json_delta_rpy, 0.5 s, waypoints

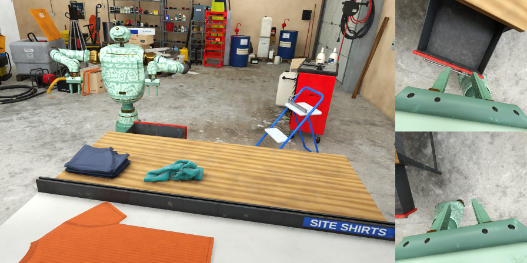R 387 -301 1039, 17 0 -99, 0 -100 0, 49. L 388 301 1044, 18 0 -98, 0 -100 0, 49. Base. Camera 2560 659 1697, -92 0 -40, -1 100 3

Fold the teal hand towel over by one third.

{"right": {"position": {"x": 0.2, "y": -0.6, "z": -0.2}}, "left": {"position": {"x": 0.2, "y": -0.5, "z": 0.1}}, "base": {"forward": -23.0, "left": 71.8, "turn_left": -5.6}}
